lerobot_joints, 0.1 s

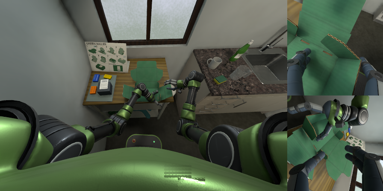R joints 14 13 97 21 -110 -83, 561 -178 176, 20 84 -50, 12 48 87, 50, tips 0 -35 146, 12 33 147, -12 33 147. L joints -22 14 70 56 -94 31, 502 -114 28, 22 -60 -77, -91 -42 6, 123, tips 0 70 145, 12 -69 147, -12 -71 146. Torso joints 678. Base. Camera 97 3 864, 47 2 -88, 4 -100 0
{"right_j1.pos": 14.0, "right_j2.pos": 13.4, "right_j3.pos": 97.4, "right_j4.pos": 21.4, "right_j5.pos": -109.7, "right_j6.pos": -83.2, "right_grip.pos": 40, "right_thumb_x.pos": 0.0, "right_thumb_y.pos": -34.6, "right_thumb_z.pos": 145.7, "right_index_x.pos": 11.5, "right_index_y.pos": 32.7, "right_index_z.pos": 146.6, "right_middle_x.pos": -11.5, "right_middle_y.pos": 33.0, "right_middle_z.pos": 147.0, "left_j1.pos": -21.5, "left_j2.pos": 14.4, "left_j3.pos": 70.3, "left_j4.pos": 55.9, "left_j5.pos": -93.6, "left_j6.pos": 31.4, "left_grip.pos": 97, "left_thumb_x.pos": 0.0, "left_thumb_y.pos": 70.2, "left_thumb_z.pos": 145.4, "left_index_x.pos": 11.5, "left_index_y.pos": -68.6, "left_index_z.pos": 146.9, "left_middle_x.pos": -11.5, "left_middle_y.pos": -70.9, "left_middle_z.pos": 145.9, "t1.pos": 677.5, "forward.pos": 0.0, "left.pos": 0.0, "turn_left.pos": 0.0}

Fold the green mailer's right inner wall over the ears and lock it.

{"right_j1.pos": 14.1, "right_j2.pos": 13.5, "right_j3.pos": 97.3, "right_j4.pos": 21.4, "right_j5.pos": -109.7, "right_j6.pos": -83.2, "right_grip.pos": 40, "right_thumb_x.pos": 0.0, "right_thumb_y.pos": -35.4, "right_thumb_z.pos": 145.4, "right_index_x.pos": 11.5, "right_index_y.pos": 32.6, "right_index_z.pos": 146.0, "right_middle_x.pos": -11.5, "right_middle_y.pos": 33.2, "right_middle_z.pos": 146.5, "left_j1.pos": -25.9, "left_j2.pos": 16.4, "left_j3.pos": 66.6, "left_j4.pos": 57.6, "left_j5.pos": -90.0, "left_j6.pos": 32.8, "left_grip.pos": 85, "left_thumb_x.pos": 0.0, "left_thumb_y.pos": 70.5, "left_thumb_z.pos": 145.4, "left_index_x.pos": 11.5, "left_index_y.pos": -68.5, "left_index_z.pos": 147.0, "left_middle_x.pos": -11.5, "left_middle_y.pos": -56.9, "left_middle_z.pos": 149.9, "t1.pos": 677.2, "forward.pos": -0.1, "left.pos": 0.0, "turn_left.pos": 0.0}
